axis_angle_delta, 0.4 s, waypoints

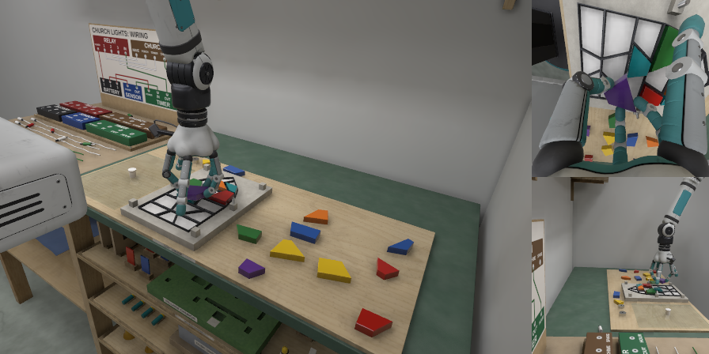R 473 58 86, 0 0 -100, 75 -66 0, 43, tips 0 -29 147, 105 -34 136, 18 25 147, -17 23 147, -105 -34 136. Base. Camera 20 -423 438, 75 49 -44, 57 -82 5

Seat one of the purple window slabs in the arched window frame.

position: -1.6 2.4 -1.3; rotation: 0.00 0.00 -1.00 26.8; gripper: 3.9; thumb: 0.0 0.2 -0.1; index: 0.3 -0.1 -0.3; middle: -0.2 -0.1 -0.1; ring: 0.3 -0.1 -0.1; little: 0.0 0.0 0.0
base: 0.0 0.0 0.0
